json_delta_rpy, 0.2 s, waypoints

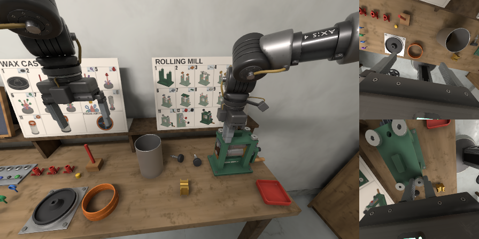R 508 -219 188, 0 -1 -100, -100 8 0, 22. L 486 227 293, 0 0 -100, 0 -100 0, 110. Base. Camera 139 -9 498, 85 -8 -52, -10 -100 0

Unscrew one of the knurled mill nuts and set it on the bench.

{"right": {"position": {"x": 0.0, "y": 1.0, "z": -0.2}, "rotation": {"roll": 0.5, "pitch": -0.2, "yaw": 33.5}, "grip": 0.11}, "left": {"position": {"x": 0.4, "y": 0.2, "z": -0.2}}}
